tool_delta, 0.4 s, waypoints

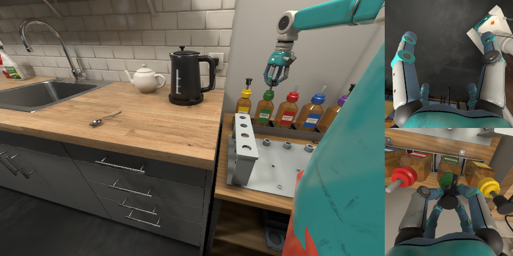R 356 165 622, 1 100 3, -63 -1 77, 13, tips 0 -13 122, 13 0 121, 0 13 122, -13 0 122. L -530 125 -26, 0 100 0, 68 0 73, 126, tips 0 73 123, 73 0 123, 0 -73 123, -73 0 123. Base. Head -47 33. Camera 416, 0 54 84, 100 0 0

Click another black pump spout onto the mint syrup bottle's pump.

R500499514501501501487t500531473i459500459m500458456r541500458 L501502500500500500500 B501500500 E502500
